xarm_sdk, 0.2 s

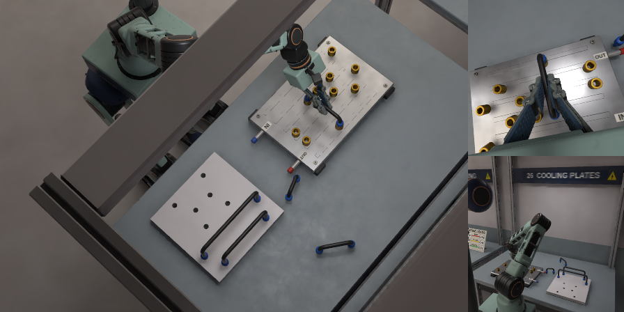R 534 206 68, 52 -4 -85, -7 -100 0, 9. Base. Camera 931 -532 1982, -25 23 -94, 78 62 -6
arm.set_servo_cartesian([533.7, 206.1, 67.7, 179.7, -31.5, -4.0])
arm.set_gripper_position(55)
base.move(0.0, 0.0, 0.0)

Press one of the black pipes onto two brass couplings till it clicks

arm.set_servo_cartesian([533.7, 206.1, 69.7, 179.5, -31.2, -3.8])
arm.set_gripper_position(1)
base.move(0.2, 0.1, 0.0)
